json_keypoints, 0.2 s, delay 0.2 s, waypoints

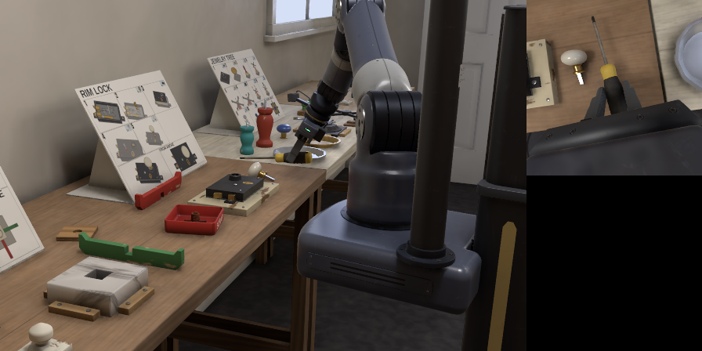R 497 -476 820, 48 5 -88, 27 -96 10, 32. Base. Camera -315 1121 1266, 47 -84 -27, -87 -50 2
{"arm": {"points": [439.2, -481.3, 925.6, 489.4, -450.4, 817.8, 503.7, -500.6, 822.8]}, "base": [0.0, 0.0, 0.000]}

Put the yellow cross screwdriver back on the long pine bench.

{"arm": {"points": [463.8, -457.2, 1012.8, 508.6, -458.0, 901.1, 523.8, -468.2, 909.0]}, "base": [0.5, 0.4, 0.000]}
